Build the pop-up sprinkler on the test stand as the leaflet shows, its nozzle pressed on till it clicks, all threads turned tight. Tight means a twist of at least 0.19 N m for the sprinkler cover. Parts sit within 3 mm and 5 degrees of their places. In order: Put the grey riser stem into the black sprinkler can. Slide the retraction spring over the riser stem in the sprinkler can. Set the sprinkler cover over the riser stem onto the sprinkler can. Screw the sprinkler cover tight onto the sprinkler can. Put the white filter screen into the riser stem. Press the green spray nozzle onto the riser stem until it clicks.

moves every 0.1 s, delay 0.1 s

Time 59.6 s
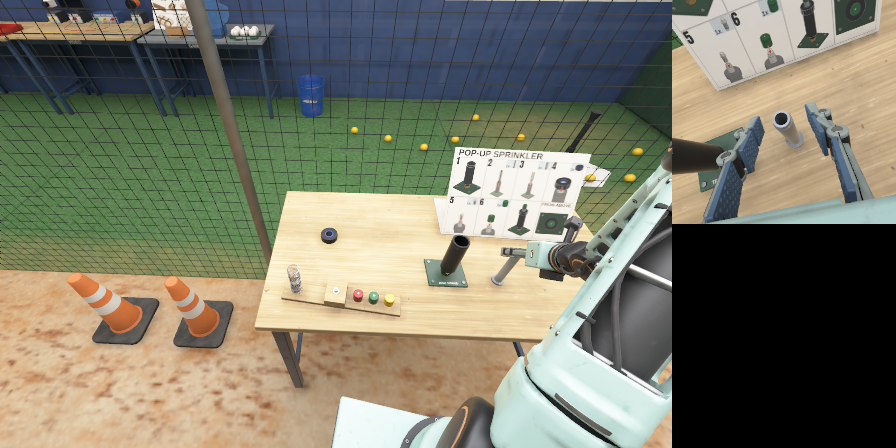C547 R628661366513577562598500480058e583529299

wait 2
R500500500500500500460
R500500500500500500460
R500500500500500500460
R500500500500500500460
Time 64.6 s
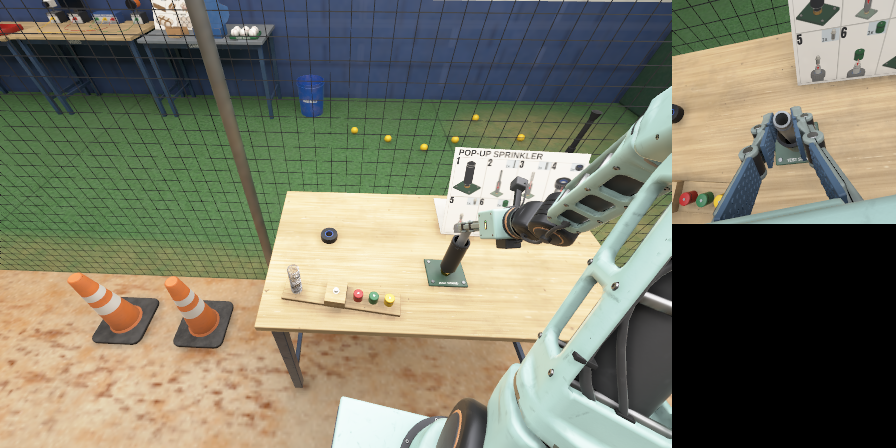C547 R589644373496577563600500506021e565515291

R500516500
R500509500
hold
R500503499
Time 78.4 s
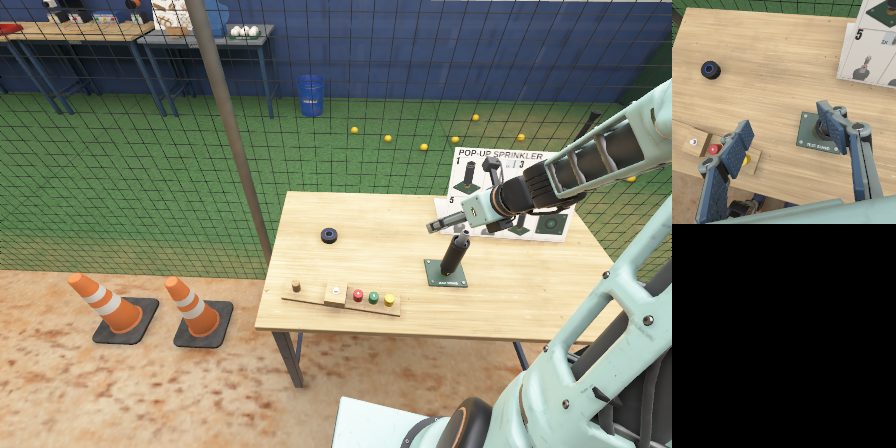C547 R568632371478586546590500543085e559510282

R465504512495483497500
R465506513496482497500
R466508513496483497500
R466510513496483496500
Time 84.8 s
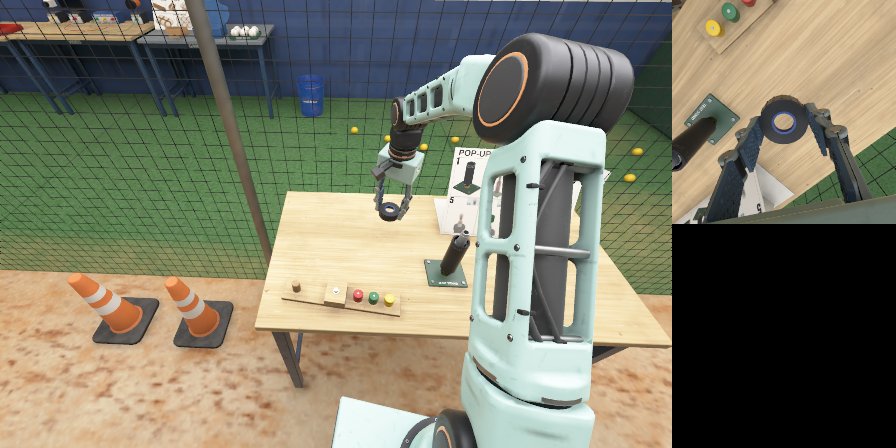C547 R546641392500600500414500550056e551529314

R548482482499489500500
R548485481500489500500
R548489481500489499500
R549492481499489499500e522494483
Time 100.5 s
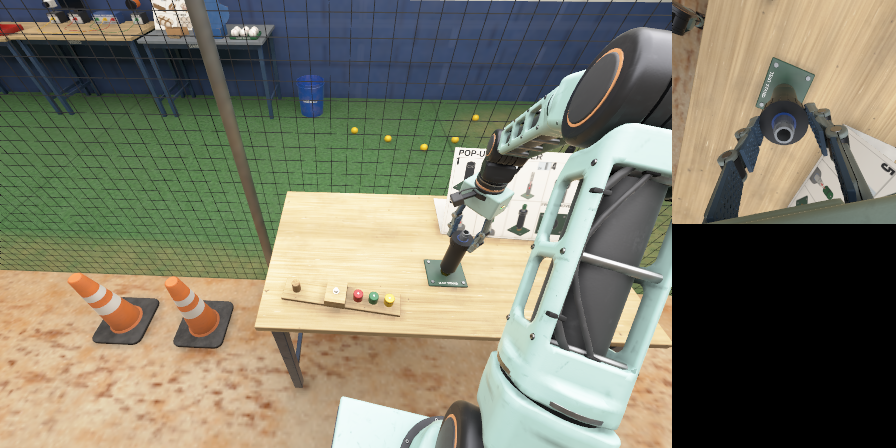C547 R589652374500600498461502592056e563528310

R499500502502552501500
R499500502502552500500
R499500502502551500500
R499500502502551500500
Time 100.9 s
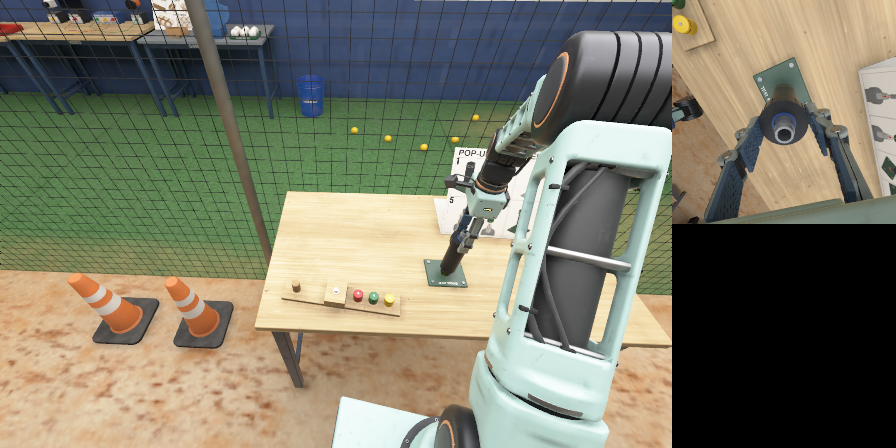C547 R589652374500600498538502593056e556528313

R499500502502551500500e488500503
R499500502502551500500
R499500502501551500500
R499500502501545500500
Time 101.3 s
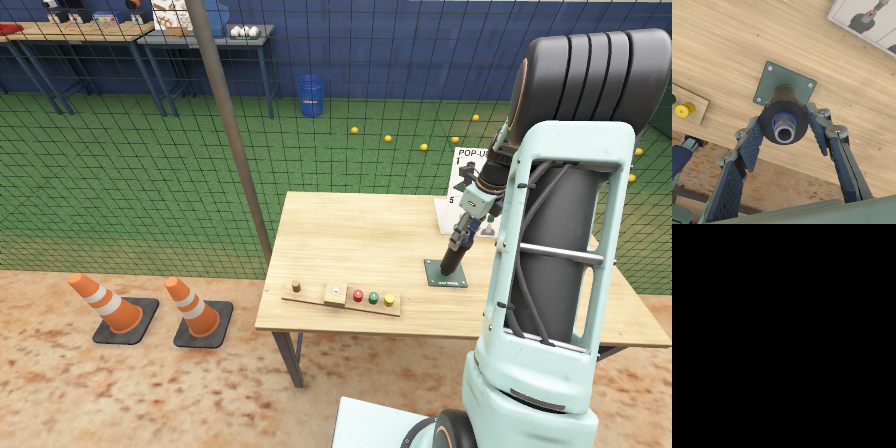C547 R589653374499600499592501539056e551529315

R499500502501524500500
hold
hold
R500500500500500500500
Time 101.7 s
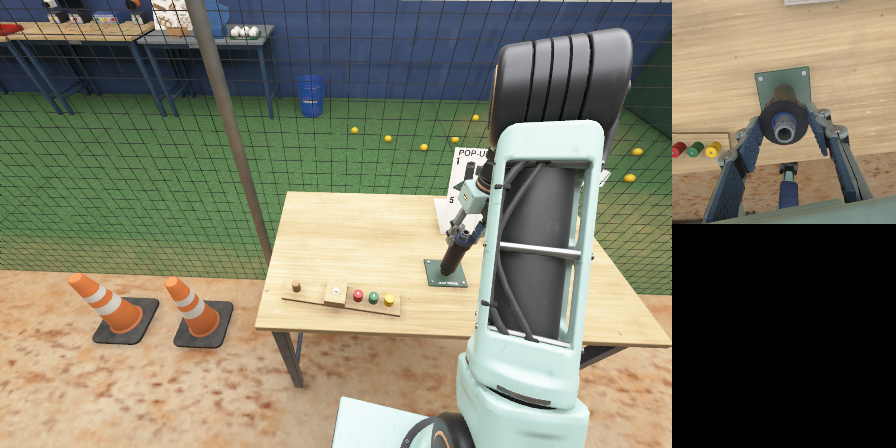C547 R589653374500600499600500508056e549530316

hold
hold
hold
R500500500500499500515
hold
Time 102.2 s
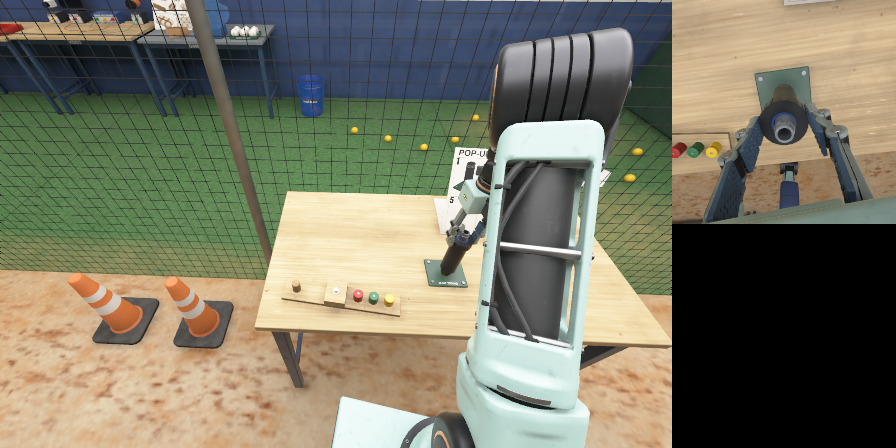C547 R589653374500600499600501508058e549530316

R500500500500500500500
hold
hold
R500500500501486499500
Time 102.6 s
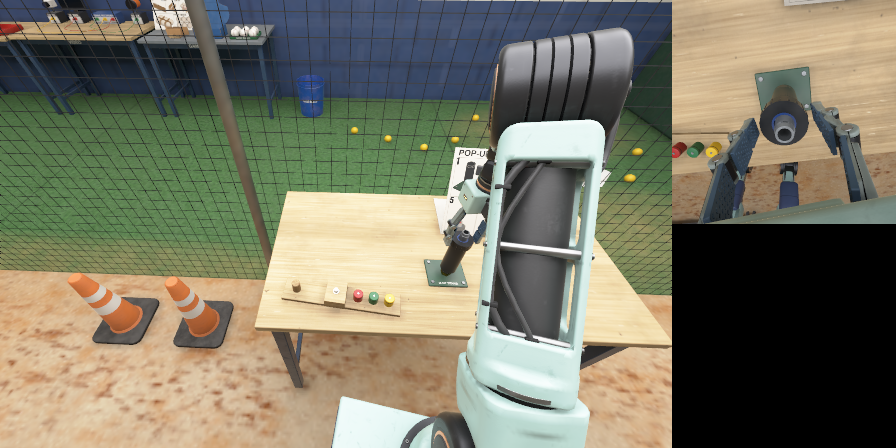C547 R589652374500600499600501508071e549530316

R499500501501464499500
R499500501500451499500
R500500501500449499500
R501500500500448500500
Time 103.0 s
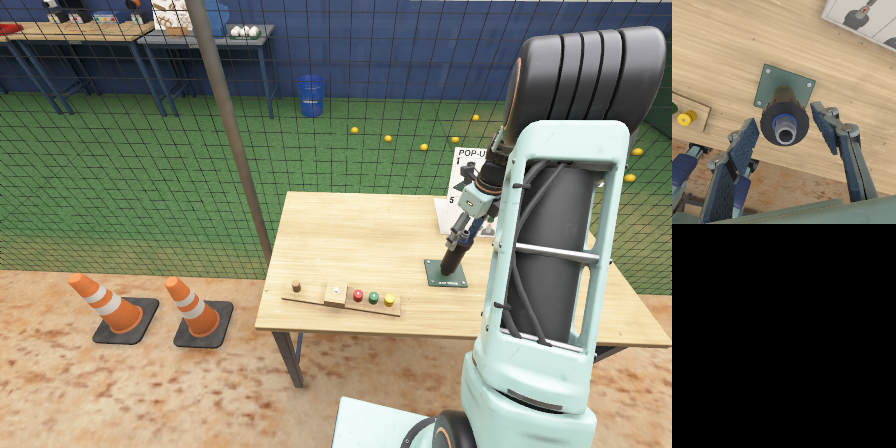C547 R589653374500600500575500566071e553528313

R501500500500448500500
R500500500500449499500
R499500500500448499500
R500500500500449499500
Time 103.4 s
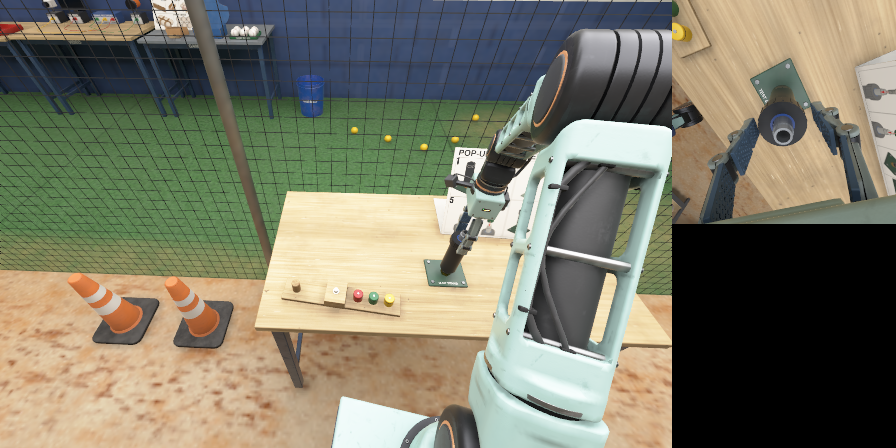C547 R589653374500600500506500600071e560528311

R501500500500448499500
R500500500499448499500
R500500500499449500500e518502494
R500500500499448500500
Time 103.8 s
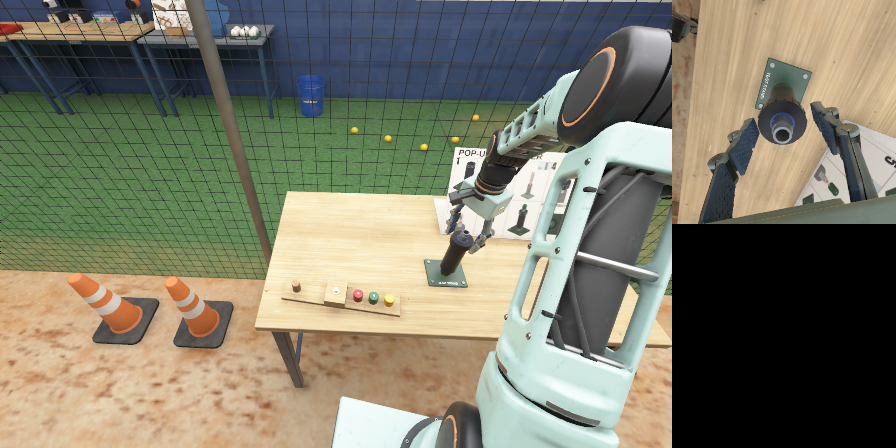C547 R589652374500600500433500574071e567528308

R500500499500449500500
R499500500500448499500
R500500500500448499500
R501500500500448500500
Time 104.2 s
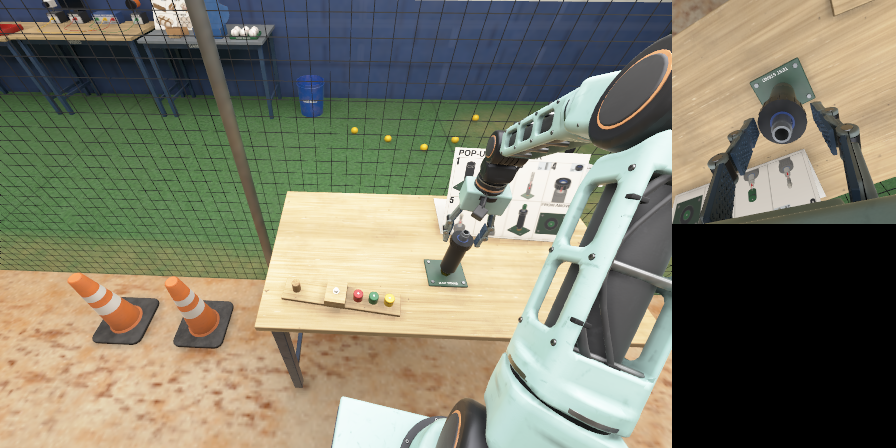C547 R589652374500600500400500505071e573529306

R501500499500450500500
R500501499500449499500
R499501500499448499500e518507495
R500500500499449499500
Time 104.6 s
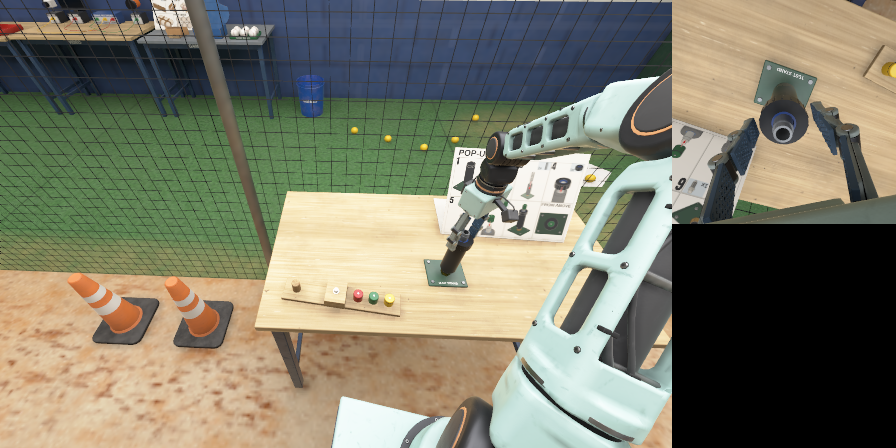C547 R589653374500600500426500433071e580531303

R501500500500449500500
R500500499500449500500
R500500500500449500500
R500501500500448499500
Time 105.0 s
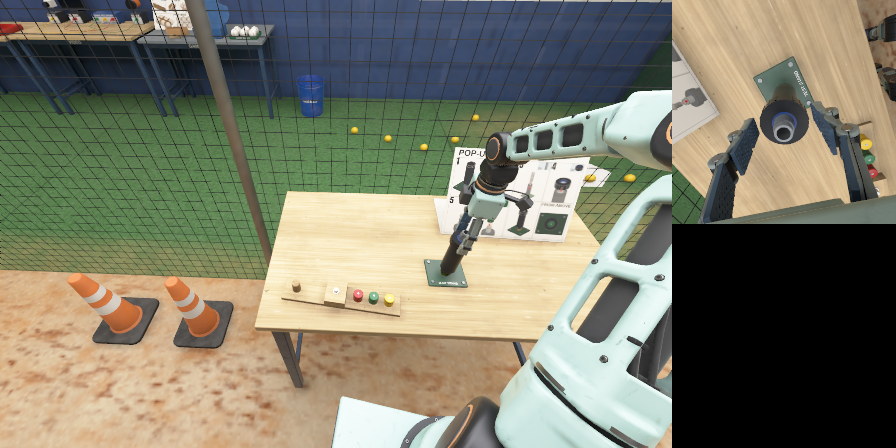C547 R589652374500600500495500400071e587534301

R500501500500449499500
R499500500499449500500
R500500500499448500500
R500501500500461500500
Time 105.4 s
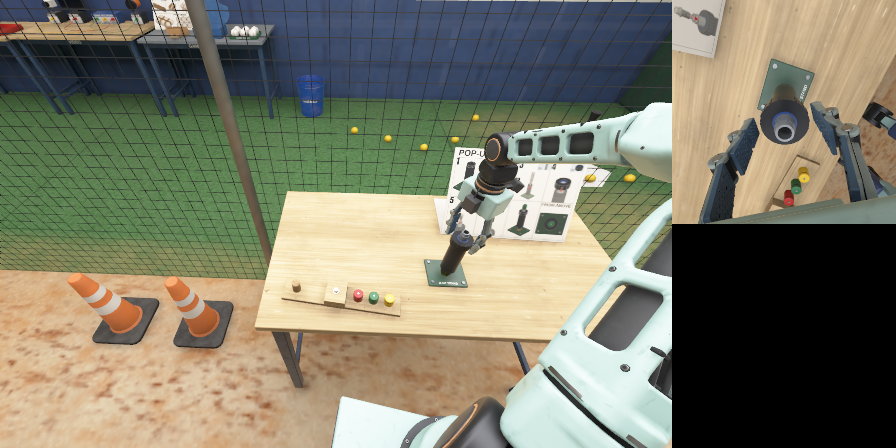C547 R589652374500600499566500425071e593538299

R500500500500482500500
hold
R500500500
R500500500500501500470
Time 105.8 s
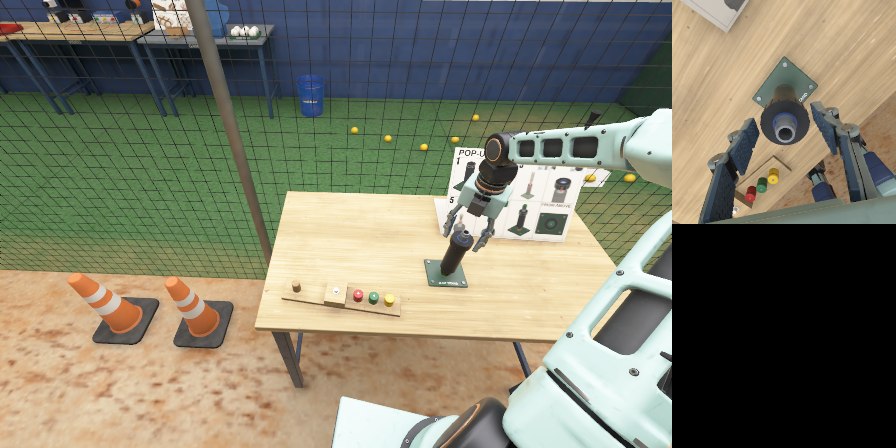C547 R589652374500600499577500437071e595539298

R500500500
hold
hold
hold
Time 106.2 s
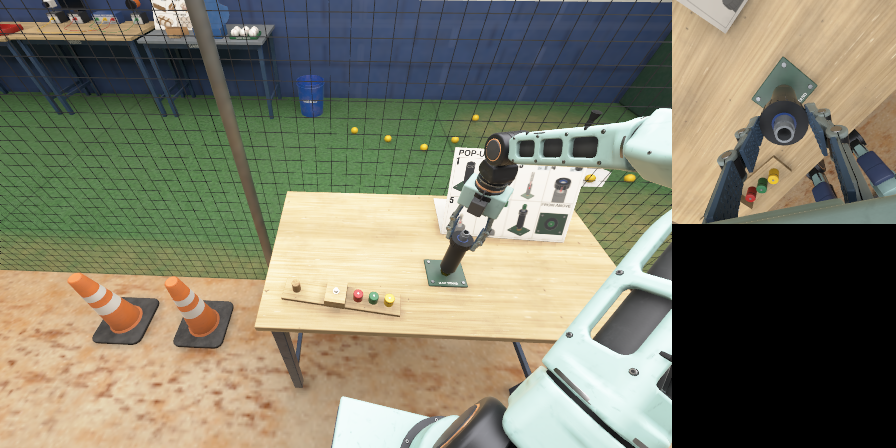C547 R589652374500600499577499436056e594539299

hold
hold
R499500500501514500500e499498499
R499500500501535500500
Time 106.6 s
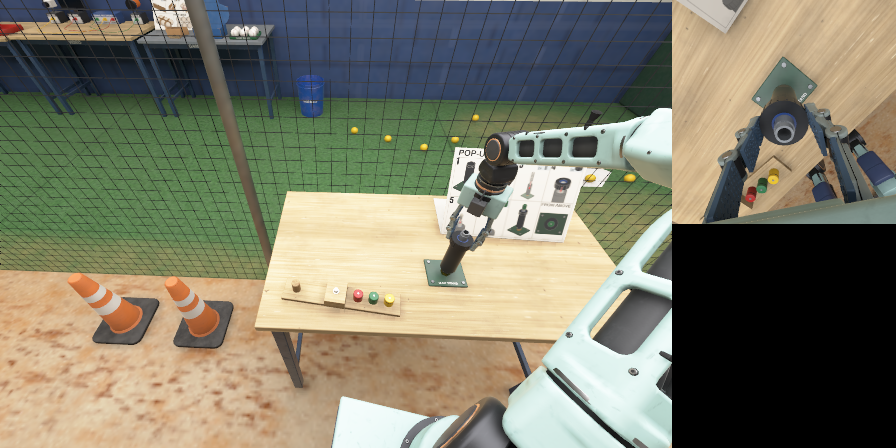C547 R589652374500600500571499430056e594538298

R499500500501547501500
R499500501501551501500
R499500501501551501500
R499500501501551501500
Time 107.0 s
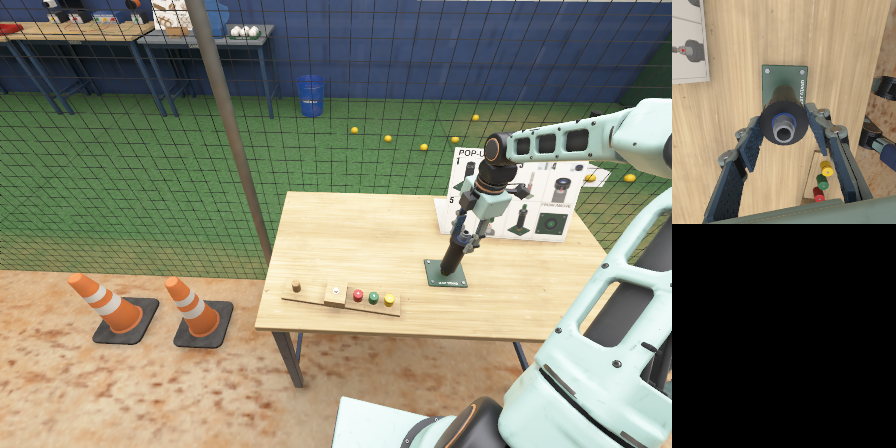C547 R589653374501600499505499400056e588534301

R499500501502552501500
R499500501502553501500
R499500501502551501500
R499500501502552500500
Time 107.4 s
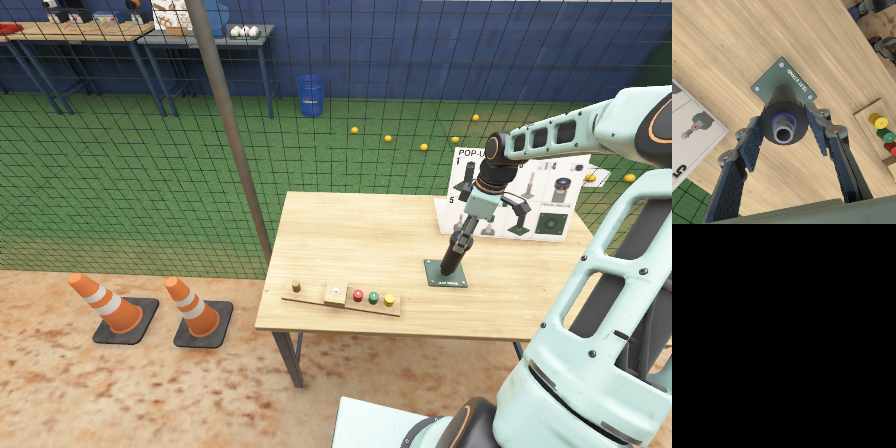C547 R589653374499600499433499426056e581531303

R499500501502551500500e486494503
R499500501502551500500
R499500502501552500500
R499500502501551500500
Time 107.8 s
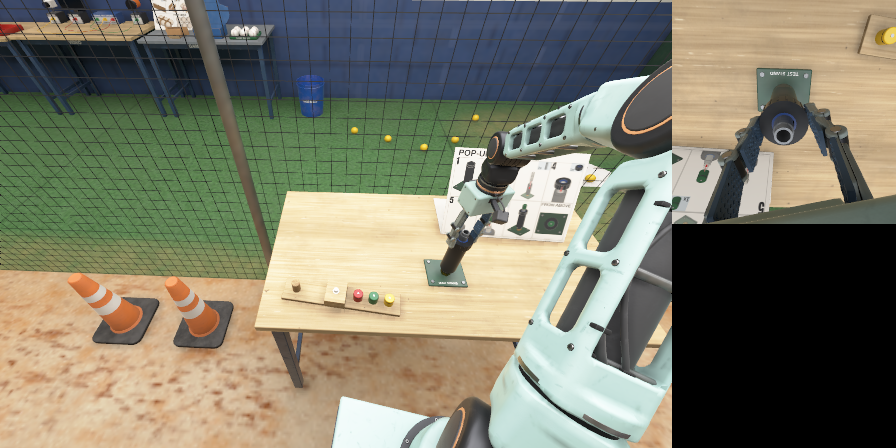C547 R589653374499600499400499495056e575529305

R499500502501552500500
R499500502501552500500
R500500502501552500500
R500500502501551501500
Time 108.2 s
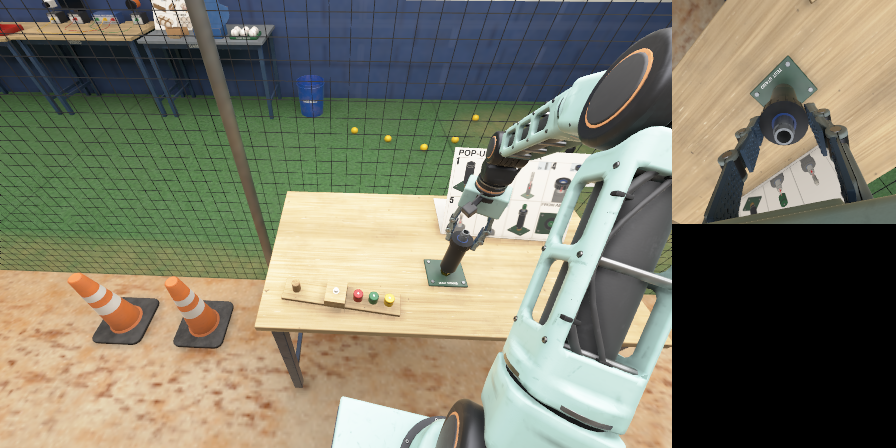C547 R589653374500600500427500568056e567528308

R500500502501551501500
R500500502501551501500
R500500502501552501500e489499504
R500500502501552501500
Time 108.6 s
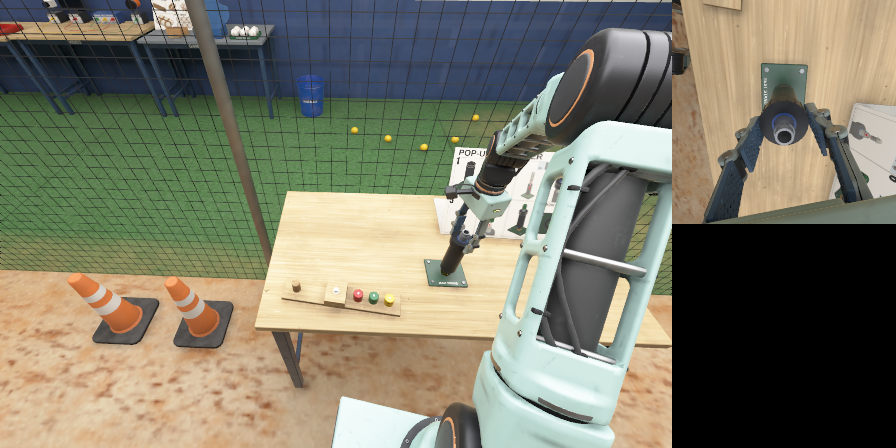C547 R589653374501600499495501600056e561528311

R500500502501552501500
R500500502502552501500
R500500502502551500500
R500500502501552500500
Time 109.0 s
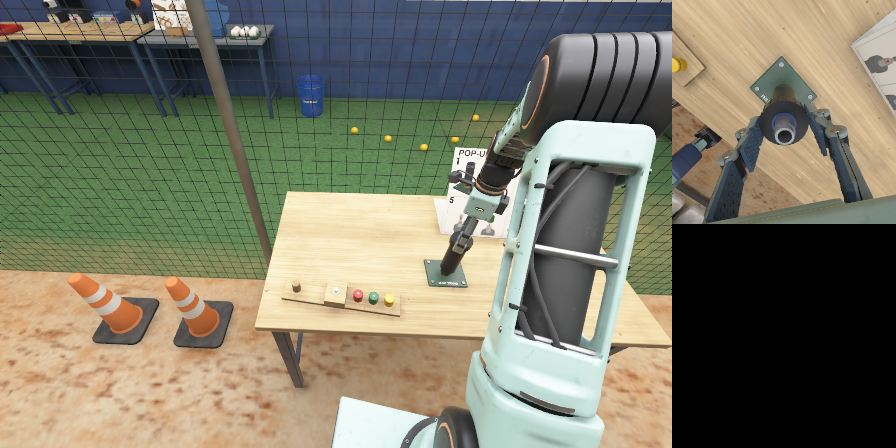C547 R589653374500600499566501575056e555529314

R499500502501553500500
R499500502501552500500
R499500502501538500500
R499500502501517500500
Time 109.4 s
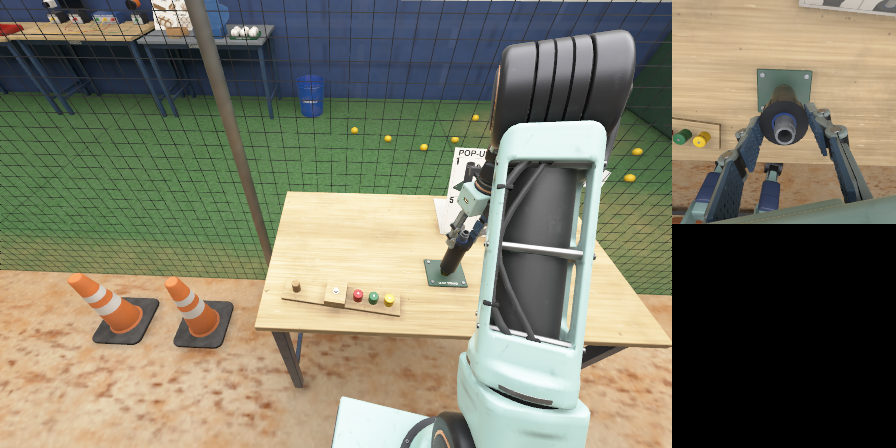C547 R589653374500600499599500513056e548530316

R499500502501504500500
hold
R500500500500500500500
hold
hold
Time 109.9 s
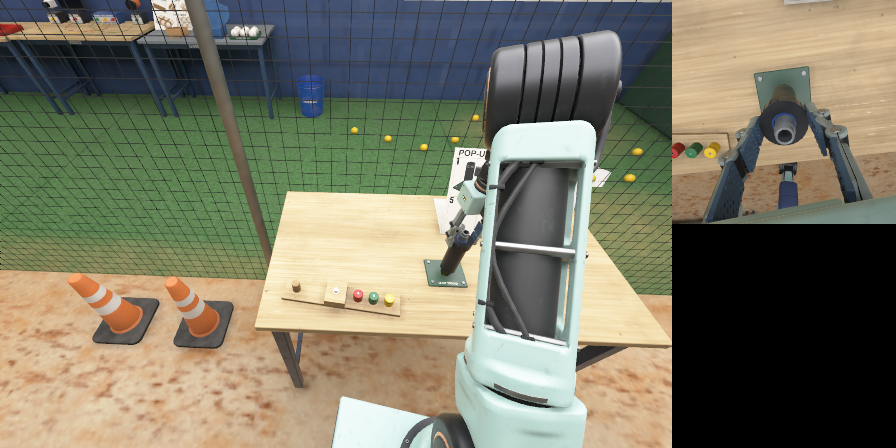C547 R589653374500600499600500509056e548530316

hold
hold
R500500500500500500500
hold
hold
hold
R500500500500500500516
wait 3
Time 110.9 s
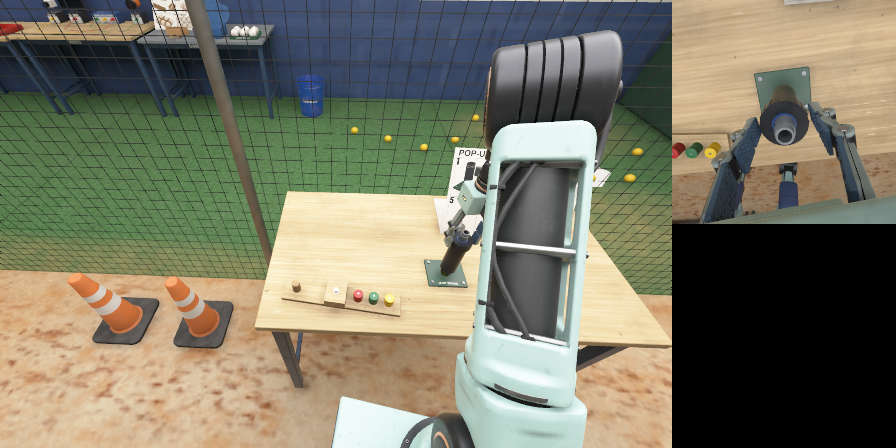C547 R589653374500600499600500509072e548530316

R500500500501493500500
R500500501501473500500
R500499501501456499500
R500499501501450499500
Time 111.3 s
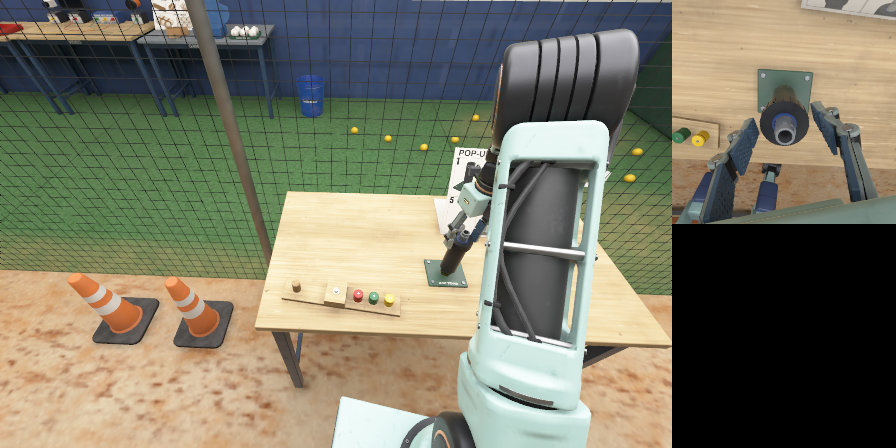C547 R589653374500600500590500544072e551529315

R499500500500449499500
R500500500499448499500
R500500500499448499500
R500500500500448500500
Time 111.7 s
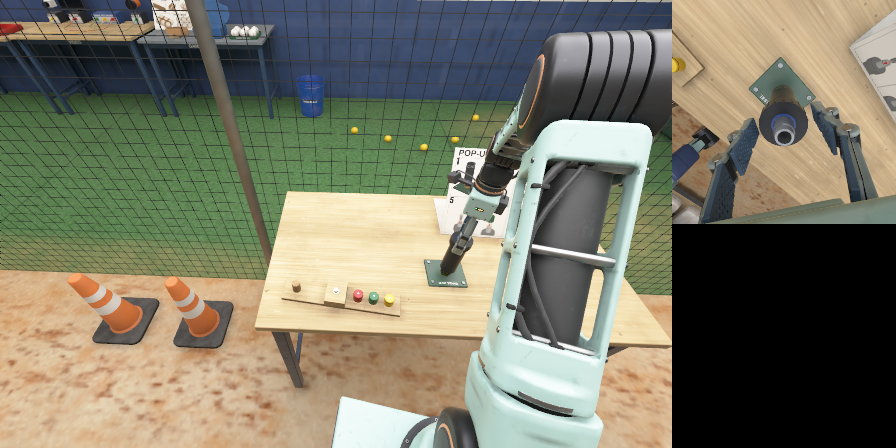C547 R589653374501600500532500595072e557528312

R500500500500449500500
R501500500500448499500
R500500500500449499500
R500500500500449500500
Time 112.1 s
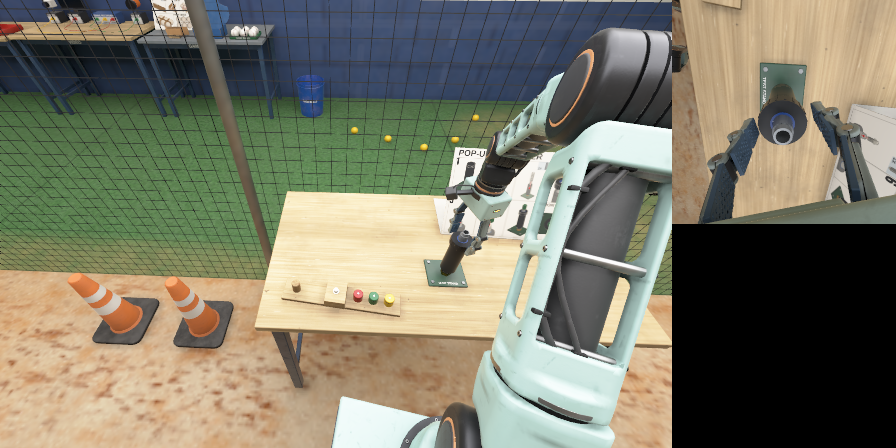C547 R589653374501600500455500590072e564528310

R500500500499449500500e519502493
R500500500499448499500
R500500500500449499500
R499500499500449500500
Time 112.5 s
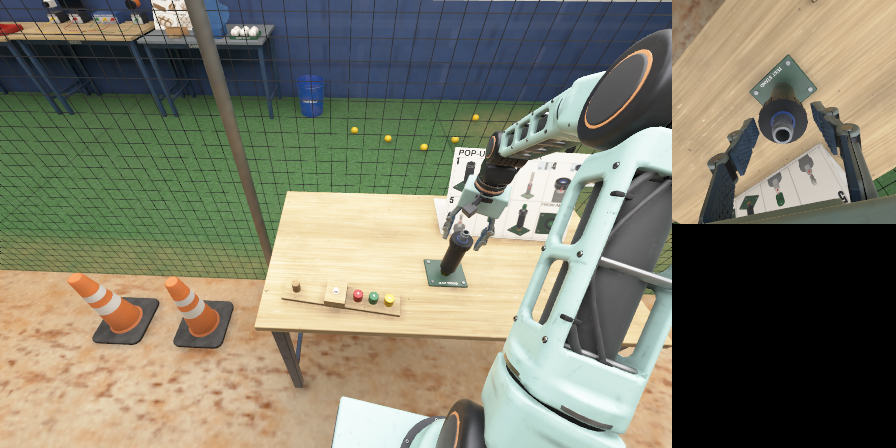C547 R589653374500600500405500532072e571528307

R500500499500449500500
R501501500500448499500
R500501500499449499500
R499500500499449499500
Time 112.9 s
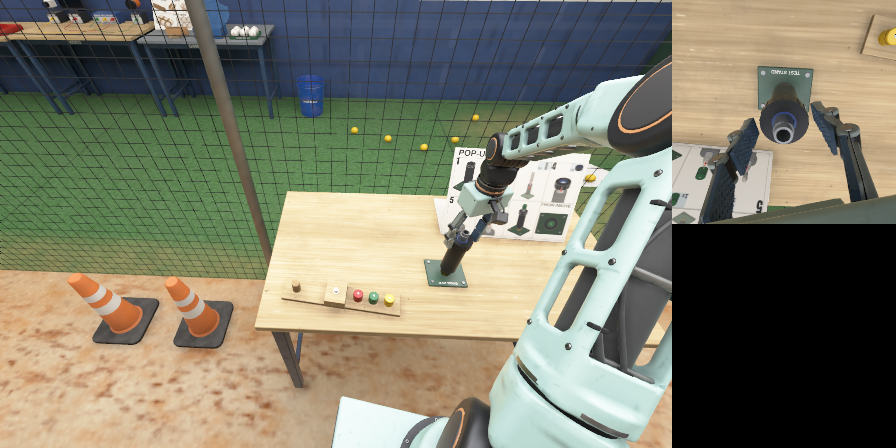C547 R589653374500600500411500455072e577530305

R500500500500449500500
R500500499500449500500
R500501500500448500500e519508494
R500500500500449499500
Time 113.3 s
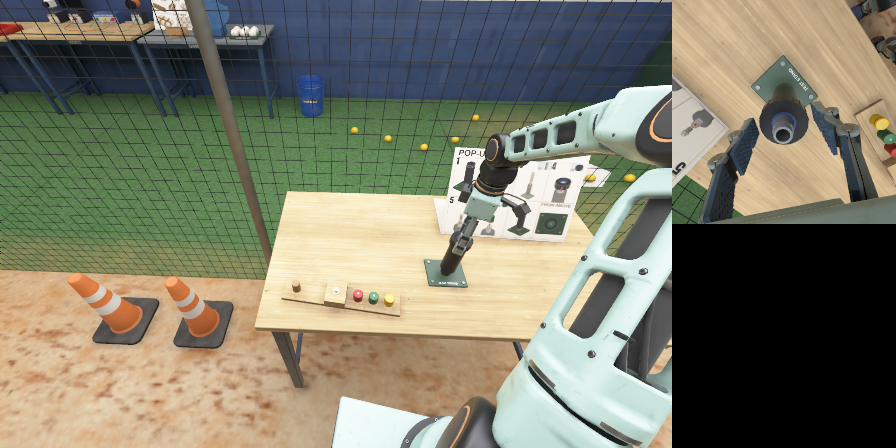C547 R589653374500600500468500405072e584533302

R501500500500449499500
R500500500500448499500
R500501500499448500500
R500501500499449500500
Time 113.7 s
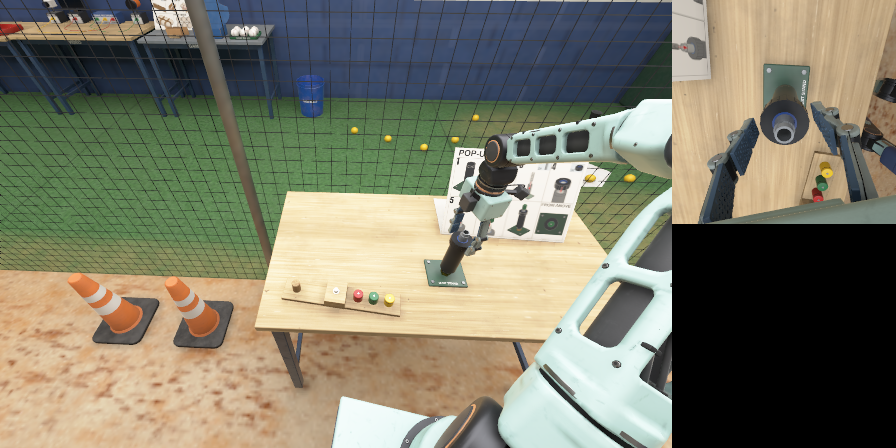C547 R589653374500600500544500410072e591536300

R500500500500455500500
R500500500500475500500
hold
hold
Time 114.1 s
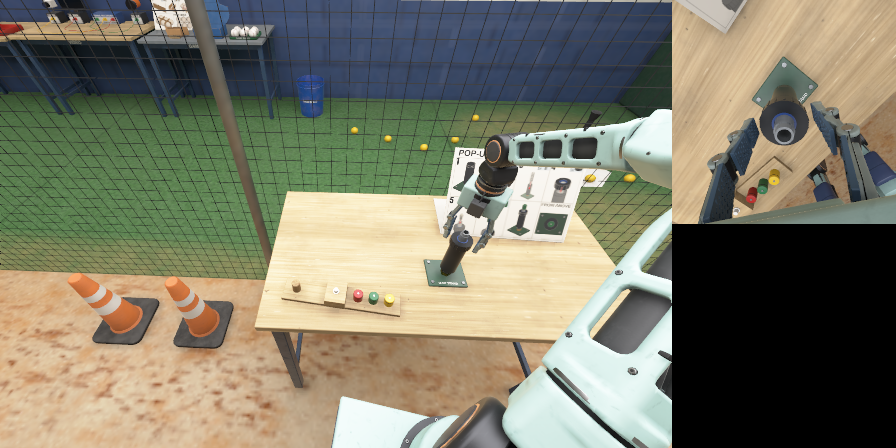C547 R589653374500600500577500437072e595539299

hold
R500500499500500500470
hold
R500500500
hold
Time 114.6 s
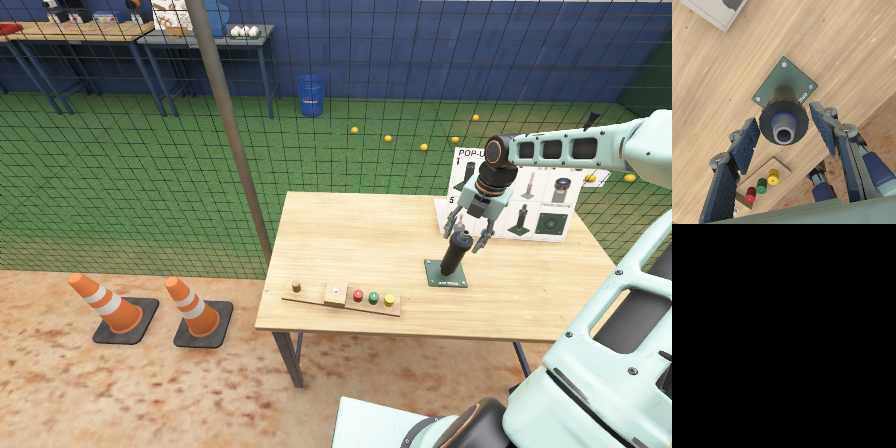C547 R589653374500600500577500437058e594539299

hold
hold
R500500500500507500500
R500500500501526500500e495496501
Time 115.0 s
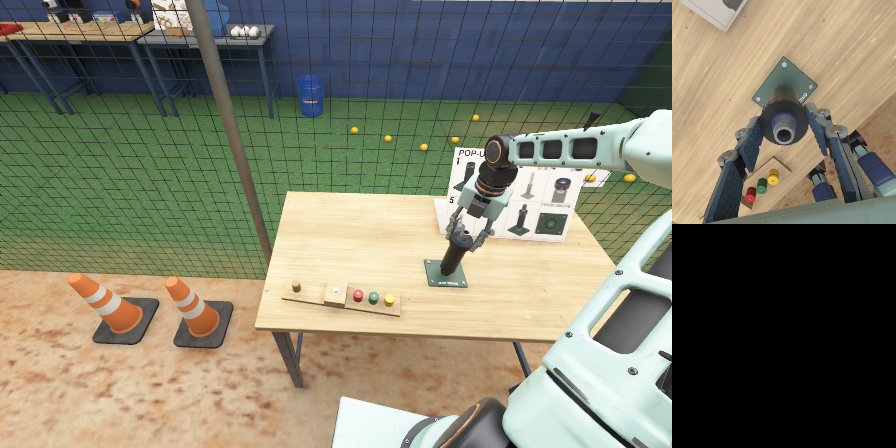C547 R589653374500600500577500436056e594538299

R500500500501543500500
R500500500501550500500
R500500500501551500500
R500500500501551501500
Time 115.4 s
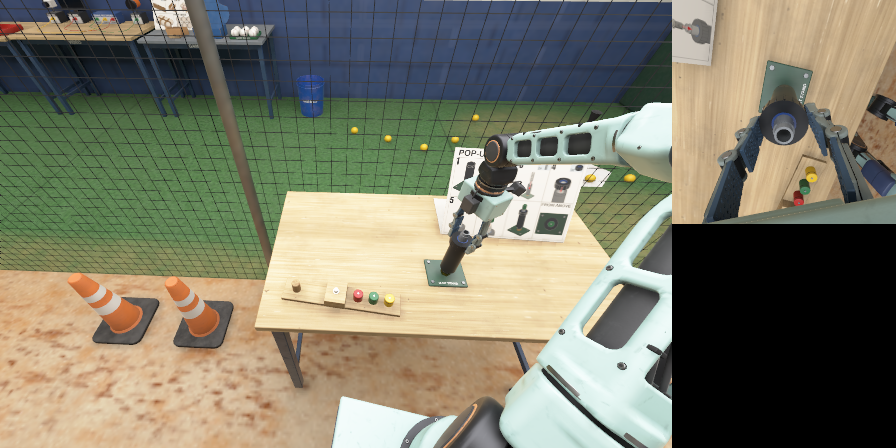C547 R589653374500600499523499403056e588535301

R500500500501550501500
R500500501501550500500
R500500501501551500500
R500499501501551500500
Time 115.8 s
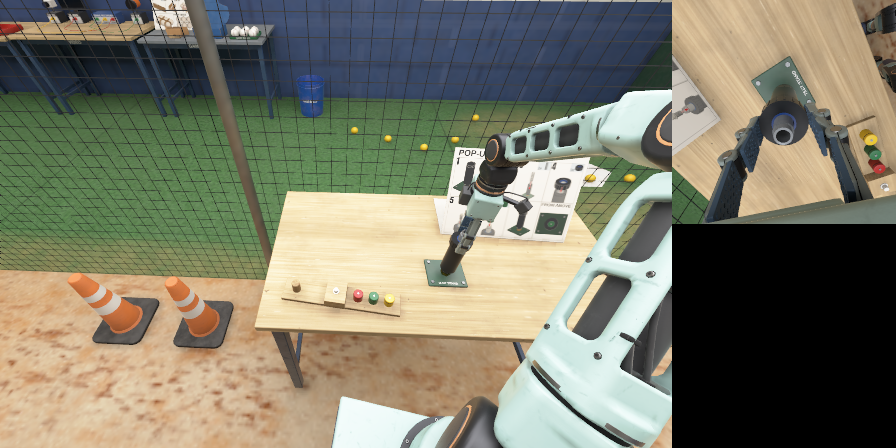C547 R589654374500600499450499413056e582532303

R500499501501551500500
R500499501501550500500e487494503
R500499501501550500500
R500499501501550500500
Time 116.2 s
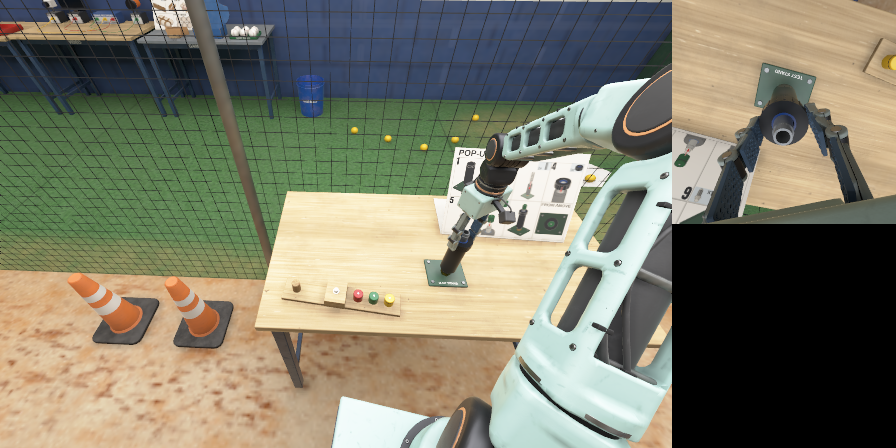C547 R589654374500600499404500473056e575530306

R500499501501550500500
R500499501501550500500
R500499501501551501500
R499499501502551501500
